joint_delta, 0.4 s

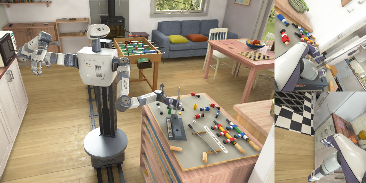R joints 116 73 -63 133 -81 105 -119, 360 -270 355, 0 0 -100, 100 0 0, 96, tips 15 -12 123, 21 106 124, 4 106 125, -13 107 122, -28 104 102. L joints 63 8 119 122 36 -90 -3, 308 653 138, 98 20 2, 20 -98 2, 21, tips 15 -29 124, 24 -65 125, 6 -65 125, -10 -40 64, -22 -40 58. Torso joints 642. Base. Camera 1520 584 932, -86 -15 -49, -18 98 2

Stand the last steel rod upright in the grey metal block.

R500500500500500500500500 L495507492521487481519500t500500500i500500500m500500500r500500501l501500501 B500500500
